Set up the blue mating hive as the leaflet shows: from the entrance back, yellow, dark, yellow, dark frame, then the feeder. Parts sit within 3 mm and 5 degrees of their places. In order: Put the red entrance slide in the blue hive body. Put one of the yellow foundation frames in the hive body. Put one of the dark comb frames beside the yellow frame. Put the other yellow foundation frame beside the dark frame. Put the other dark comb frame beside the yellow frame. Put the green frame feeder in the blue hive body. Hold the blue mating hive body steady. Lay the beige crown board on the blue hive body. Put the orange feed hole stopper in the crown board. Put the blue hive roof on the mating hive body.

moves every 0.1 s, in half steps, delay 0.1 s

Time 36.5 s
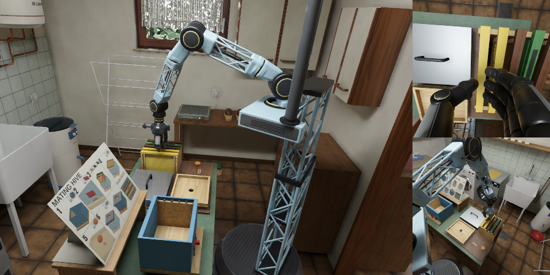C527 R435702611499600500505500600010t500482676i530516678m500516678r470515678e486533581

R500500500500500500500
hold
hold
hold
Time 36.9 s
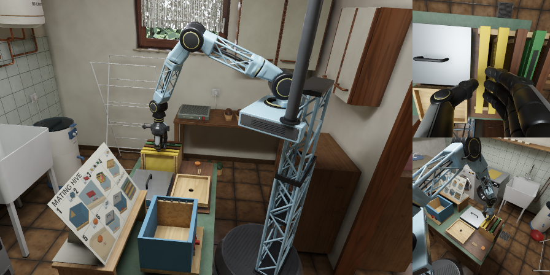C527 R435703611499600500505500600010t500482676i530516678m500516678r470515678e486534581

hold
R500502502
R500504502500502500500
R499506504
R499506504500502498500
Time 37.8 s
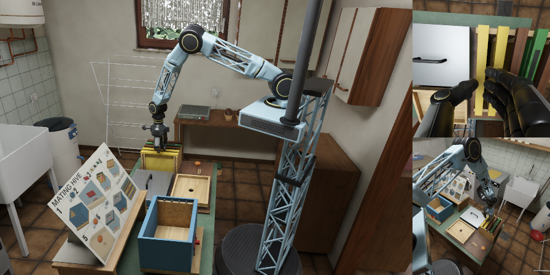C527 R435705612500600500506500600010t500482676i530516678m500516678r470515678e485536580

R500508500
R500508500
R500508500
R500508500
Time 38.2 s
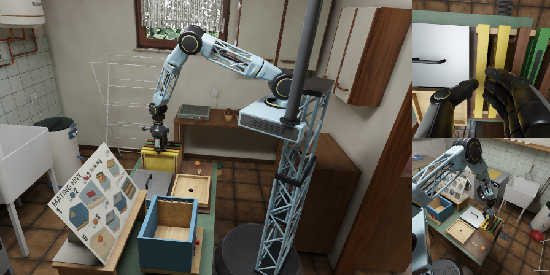C527 R435707612500600500506500600010t500482676i530516678m500516678r470515678e484537581

R500508500
R500508500
R500500500i500499500
hold
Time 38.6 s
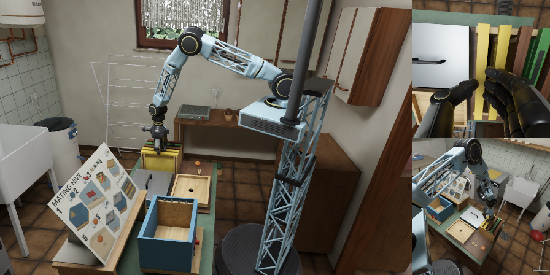C527 R435708612500600500506500600010t500482676i530516678m500515678r470515678e484539581

Rr500501500
R502500500t500501499
hold
hold
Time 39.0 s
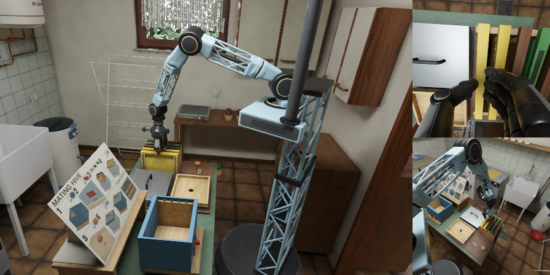C527 R435707612500600500506500600010t500482676i530515678m500516678r470516678e484538581

Rt500502500m500498500r500499500
Rt500504500m500495500r500495500
hold
Rt500505500m500500499r500495500
Rt500505500r500501500
Rt500505500
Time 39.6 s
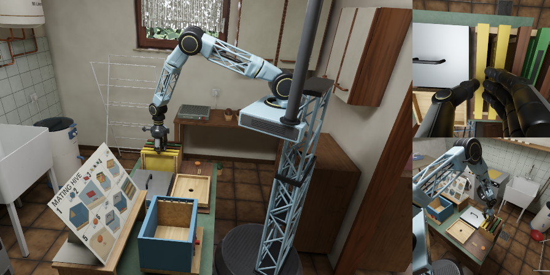C527 R435707612500600500506500600004t500485676i530515678m500513678r470513679e484538581

Rt500502499i500498499m500499500r500497499
Rt500509496i500494498m500494499r500492498
Rt500515492i500490496m500490497r500488496
Rt500518490i500490496m500490496r500487495
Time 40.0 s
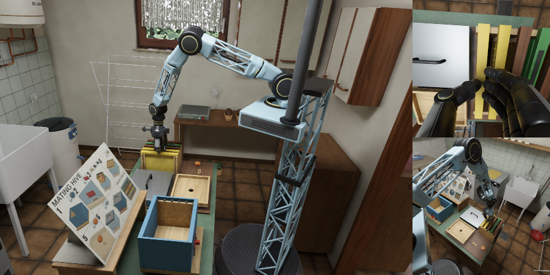C527 R435707612500600500506500600000t500489675i530513678m500512677r470512678e484538581

hold
hold
R500490500
R500472500
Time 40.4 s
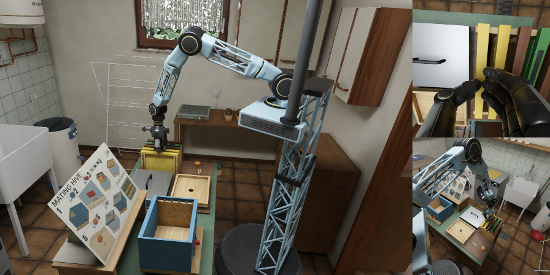C527 R435707612500600500506500600000t500489675i530512677m500512677r470511678e484538581

R500444502
R502420500
R500400502
R500390502498500500500
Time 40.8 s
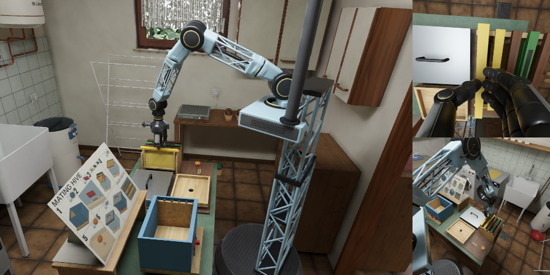C527 R435697612499600500506500600000t500489675i530512677m500512677r470511678e487530579

R500386500
R500384500
R502386492500498498500
R506390481500494498500
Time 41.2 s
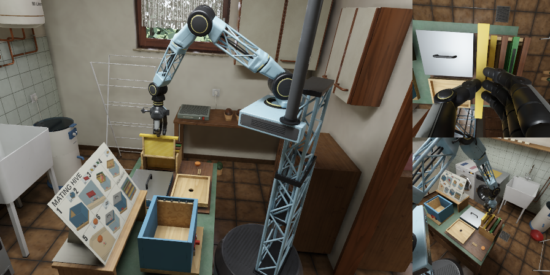C527 R435674612499600499506501600000t500489675i530512677m500512677r470511678e496514576

R518412455500486500500
R530436427500478500500
R539466404500472498500
R540486394500468498500
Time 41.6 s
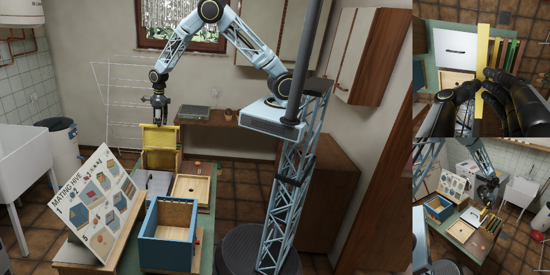C527 R438656603499600499497501600000t500489675i530512677m500512677r470511678e507499570

R542498392500468500500
R543498395500468500500
R543498395500468500500
R542498392500468500500
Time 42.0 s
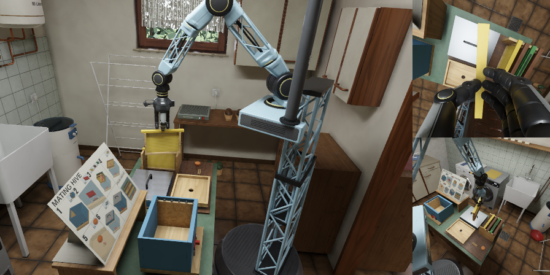C527 R447654581499600500475500597000t500489675i530512677m500512677r470511678e514493560

R542498392498468498500
R541498394498468498500
R541498394500468500500
R542498392500468500500
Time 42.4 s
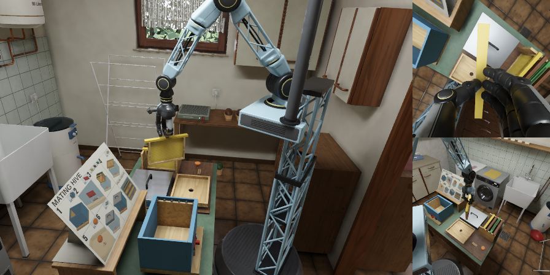C527 R455654559499600499453500588000t500489675i530512677m500512677r470511678e520489552

R540498392500468500500
R540498394498468500500
R540498394498468500500
R538498394498468500500
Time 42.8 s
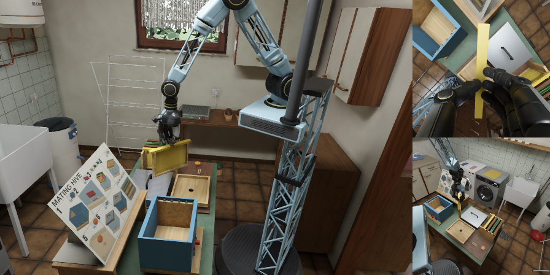C527 R463654537499600499434500575000t500489675i530512677m500512677r470511678e526487542

R538498392500468500500
R536500391500468500500
R536500391500468500500
R536500393500468500500
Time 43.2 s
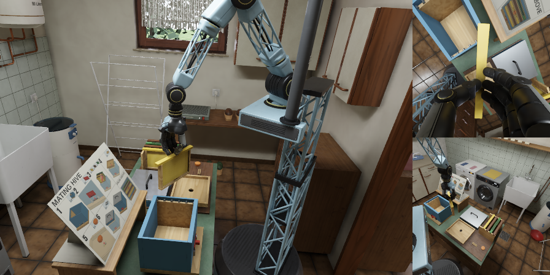C527 R471653514499600499418500558000t500489675i530512677m500512677r470511678e531487532

R536498393498468502500
R536498391498468502500
R536498393500468500500
R534498391500468500500
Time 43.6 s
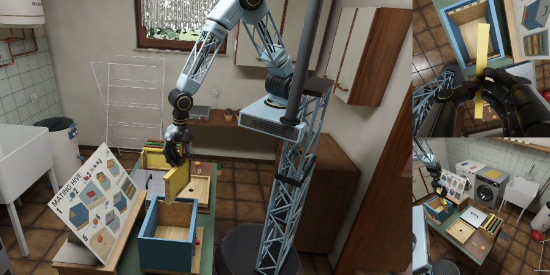C527 R478653492498600499407499538000t500489675i530512677m500512677r470511678e535488523

R534500393498468500500
R532500401498470502500e520516453
R528504418500474502500e518516457
R522508435500480500500
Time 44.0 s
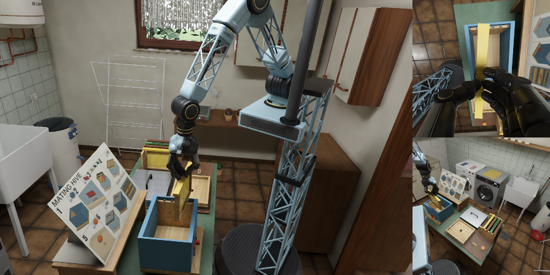C527 R484653470499600498401499516000t500489675i530512677m500512677r470511678e539491513

R512516462498488500500
R505520485
R502514498
R500504500500500500500
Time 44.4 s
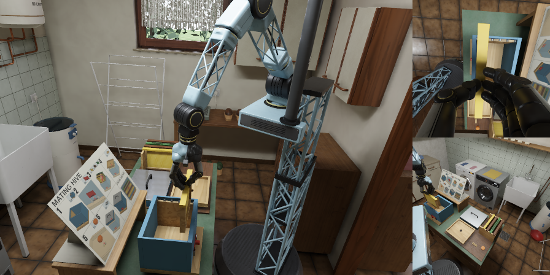C527 R487657460499600498400499506000t500489675i530512677m500512677r470511678e539494508

hold
hold
hold
hold
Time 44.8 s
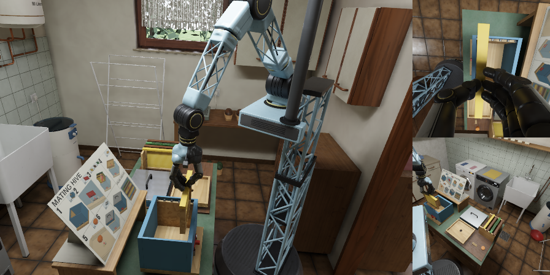C527 R487657460499600498400499506000t500489675i530512677m500512677r470511678e539495508

R506512501
R508530502502500498500
R508554502
R502570500
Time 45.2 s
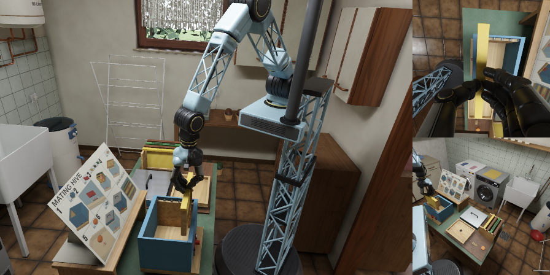C527 R488661460499600499400499506000t500489675i530512677m500512677r470511678e538497506

R502582502498502500500
R501582504
R502582502496500501500
R502580500
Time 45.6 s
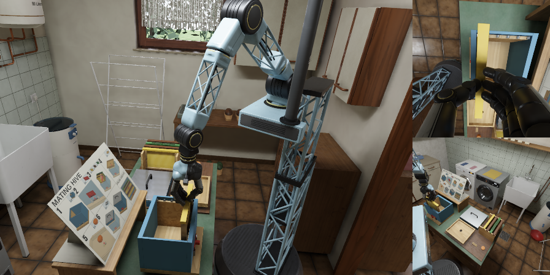C527 R488678461500600499400500507000t500489675i530512677m500512677r470511678e531507501

R500572500
R500560502
R502542502498500502500
R502526502
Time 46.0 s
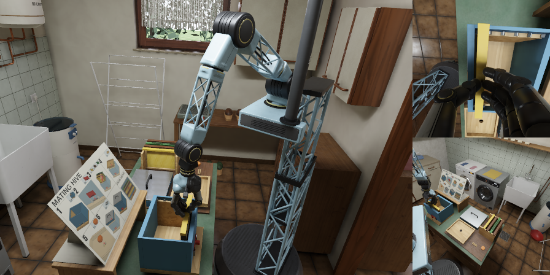C527 R488693461500600498400500506000t500489675i530512677m500512677r470511678e525518496

hold
R500504500
R500500500
hold
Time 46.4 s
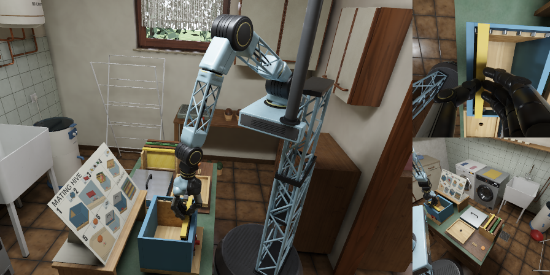C527 R488695461499600497400499506000t500489675i530512677m500512677r470511678e523521496

hold
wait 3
R500500500498500498500
R500502500
R500506502
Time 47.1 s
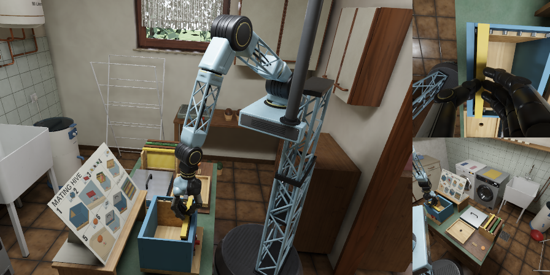C527 R488695461500600496400500506000t500489675i530512677m500512677r470511678e523521496

R502508502
R503506505
R501506506502500500500
R499508504
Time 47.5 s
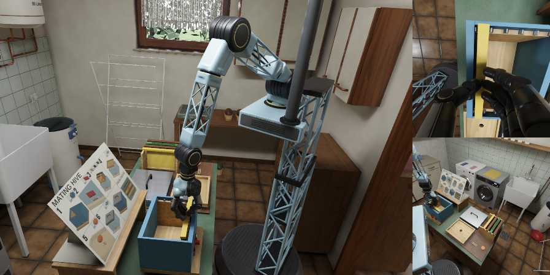C527 R488697461500600496400500506000t500489675i530512677m500512677r470511678e522522496

R502508500502500500500
R500508500502500500500
R500508500502500500500
R500508498502500500500
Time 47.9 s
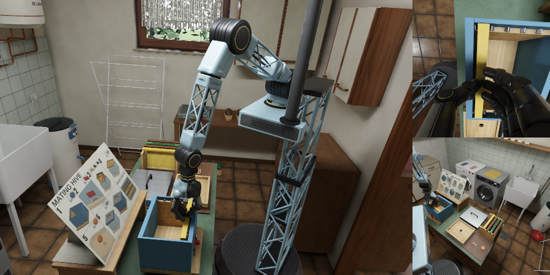C527 R488699461500600498400500506000t500489675i530512677m500512677r470511678e522523495

R500508498502500500500
R500508498
R502506500
R502504500
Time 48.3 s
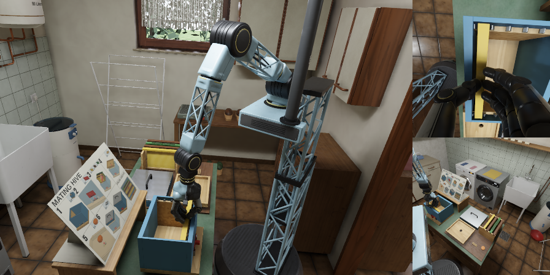C527 R488701461500600499400500506000t500489675i530512677m500512677r470511678e522525493

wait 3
Rt500514493i500493497m500493497r500491496
Rt500504497i500497499m500497499r500497498
Rt500497501i500501501m500501501r500501500
Rt500495501m500502501r500502500
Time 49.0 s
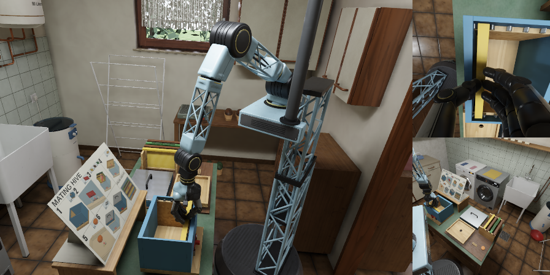C527 R488701461500600499400500506000t500489675i530512677m500512678r470511678e522526493

Ri500502501r500502500
Rt500494501i500501500m500501500
R502500500502500498500t500494502
R502498500t500493502i500501500m500501500r500501500
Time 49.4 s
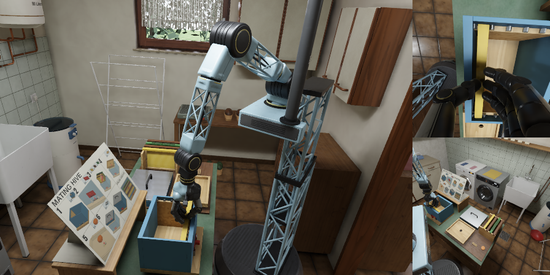C527 R488701461500600499400500506002t500487675i530513678m500513678r470513678e522526493

R502486500500500500500t500491502i500502500m500502500r500502500
R502468502t500491502
R496442518500506502500t500492502
R487424540499512504500t500499500
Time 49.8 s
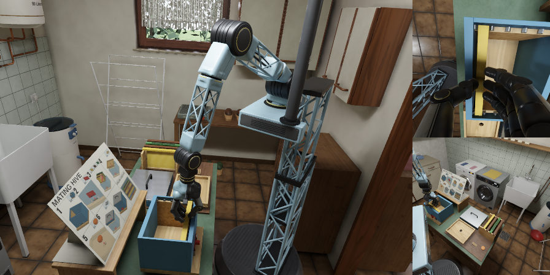C527 R488698461500600499400500506011t500481676i530515678m500515678r470515678e523523493

R478438571496522507500t500503499
R470464598495528511500t500504499
R465486611497532514500
R465490611497534514500
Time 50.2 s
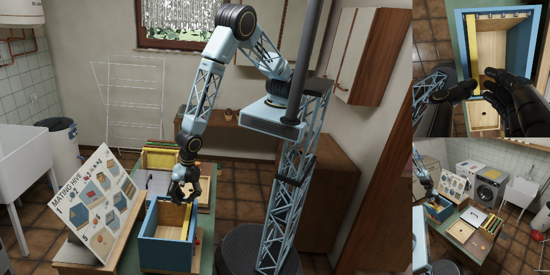C527 R484686474495600498402495520011t500480676i530515678m500515678r470515678e526511502

R467492614497536512500
R467492614495534513500t500501500
R465494613495534513500
R467496614497532512500
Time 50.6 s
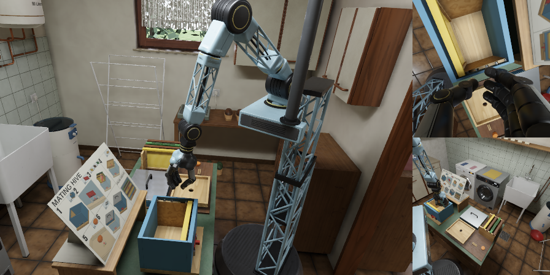C527 R477684497485599497411488544010t500482676i530515678m500515678r470515678e522506512

R467496612498532510500
R467498612496532507500
R467500614497532505500
R467500614497532505500
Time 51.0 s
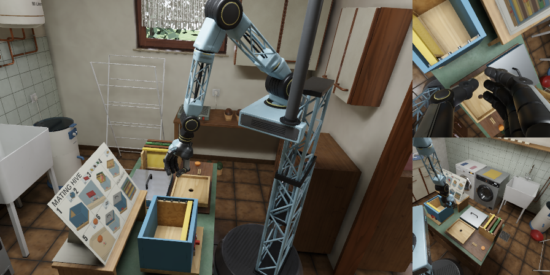C527 R470684520477597499424483563009t500482676i530515678m500515678r470515678e515505525

R467502612497530503500
R470504610496530501500
R467506612496528501500
R467506614496528499500
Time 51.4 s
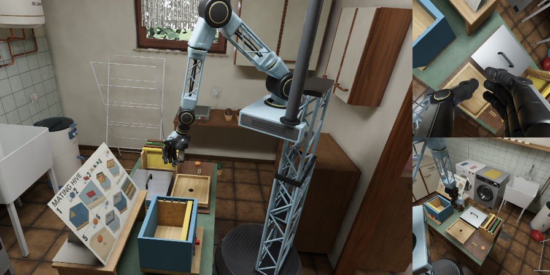C527 R464684543475597501441484579009t500482676i530515678m500515678r470515678e507505543

R467508612497528497500
R467508612495528495500
R467510612495526495500
R467512612495526493500
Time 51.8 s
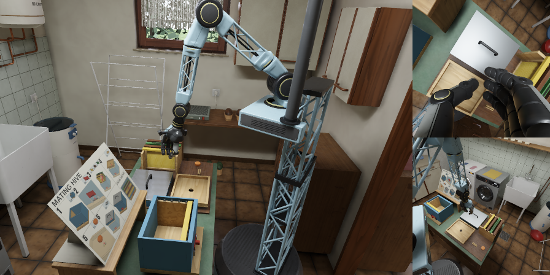C527 R457686567477597503457487590009t500482676i530515678m500515678r470515678e501507562

R467512612493526492500
R467512612493526492500
R469512614495526493500
R467512612495526493500
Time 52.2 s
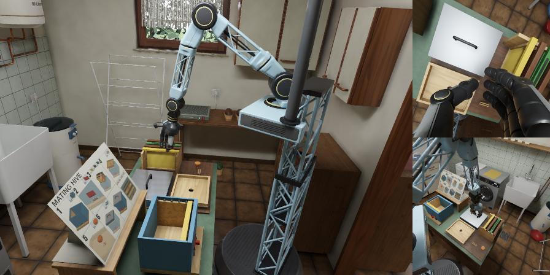C527 R450688590483599503474493596009t500482676i530515678m500515678r470515678e498511581

R467512612495526493500
R467514612493526492500e492534574
R466516609495524493500e491538570
R467520603495522493500e488546557
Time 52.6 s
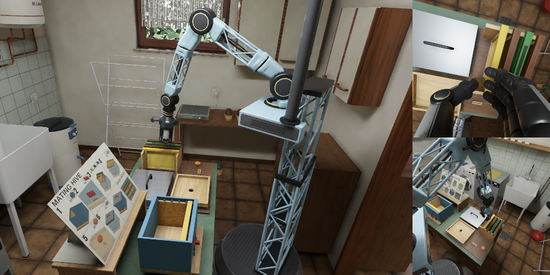C527 R444691613489599502493498600009t500482676i530515678m500515678r470515678e496517595

R469532577496518491500
R472542551498512489500
R478542524500506490500
R486530509501502494500
